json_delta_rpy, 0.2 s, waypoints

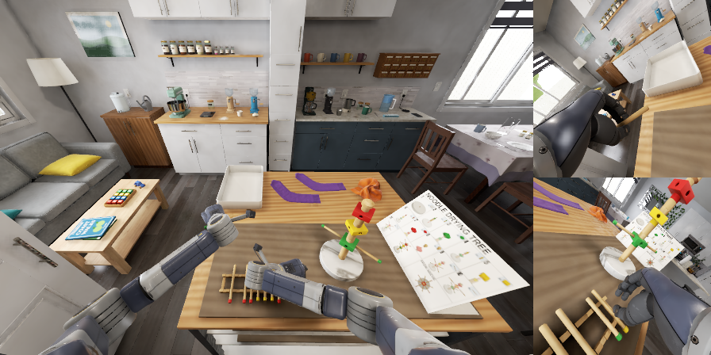R 453 -114 969, 12 -23 -97, 35 -90 26, 15, tips 15 32 124, 24 62 125, 6 63 125, -9 40 66, -21 39 59. L 584 192 1131, 27 15 -95, -84 -46 -31, 4, tips 15 -38 124, 23 -58 125, 6 -57 124, -10 -42 56, -22 -42 51. Base. Head 0 37. Camera 121 1 1711, 79 0 -61, 0 -100 0

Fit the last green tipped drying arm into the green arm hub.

{"right": {"position": {"x": -2.2, "y": 5.2, "z": -21.8}, "rotation": {"roll": 2.7, "pitch": 1.9, "yaw": -14.5}, "grip": 0.13, "thumb": {"thumb_x": 0.0, "thumb_y": 1.8, "thumb_z": -0.2}, "index": {"index_x": 0.0, "index_y": -2.0, "index_z": 0.0}, "middle": {"middle_x": 0.0, "middle_y": -2.0, "middle_z": 0.0}, "ring": {"ring_x": -0.4, "ring_y": 0.2, "ring_z": 0.4}, "little": {"little_x": 0.0, "little_y": 0.0, "little_z": 0.9}}, "left": {"position": {"x": -0.1, "y": 0.5, "z": 0.2}, "rotation": {"roll": 0.1, "pitch": -0.1, "yaw": 0.6}, "grip": 0.00, "thumb": {"thumb_x": 1.3, "thumb_y": -8.6, "thumb_z": -2.8}, "index": {"index_x": -0.3, "index_y": 4.1, "index_z": -1.2}, "middle": {"middle_x": 0.5, "middle_y": 4.1, "middle_z": -1.8}, "ring": {"ring_x": 0.7, "ring_y": 0.5, "ring_z": 0.2}, "little": {"little_x": 0.4, "little_y": 0.0, "little_z": -0.1}}, "base": {"forward": 0.2, "left": -0.8, "turn_left": 0.0}}
